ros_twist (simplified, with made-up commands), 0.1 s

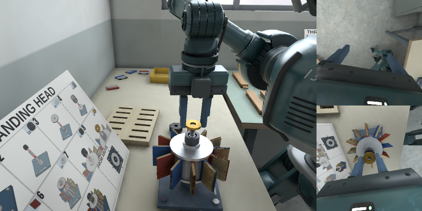R 343 14 194, 0 -1 -100, -100 8 0, 34. L -4 561 175, -1 0 -100, 84 -54 -1, 110. Base. Camera 472 428 449, -11 -88 -45, -99 12 0

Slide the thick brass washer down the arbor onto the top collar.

right_twist: {linear: {x: 0.000, y: -0.001, z: -0.035}, angular: {x: 0.00, y: 0.00, z: 0.00}}
right_gripper: {position: 0.021}
left_twist: {linear: {x: 0.000, y: 0.000, z: 0.000}, angular: {x: 0.00, y: 0.00, z: 0.00}}
left_gripper: {position: 0.110}
cmd_vel: {linear: {x: 0.000, y: 0.000}, angular: {z: 0.00}}
